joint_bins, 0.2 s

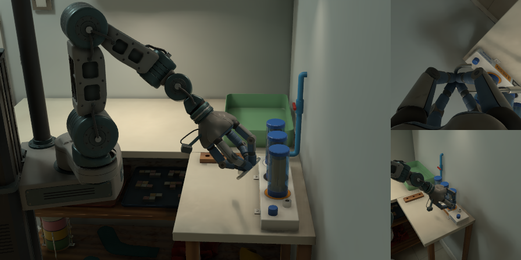R joints 74 -86 -6 143 33 7 -68, 486 -262 197, 59 -42 -69, 47 87 -13, 3, tips 0 -11 153, 11 0 154, 0 11 154, -11 0 154. Torso joints 577. Base. Camera 150 -1413 812, 16 90 -40, 98 -19 -3

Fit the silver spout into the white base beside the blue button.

110 140 119 145 143 106 118 0 128 128 128 128 128 128 128 128 128 128 128 128 127 128 128 128
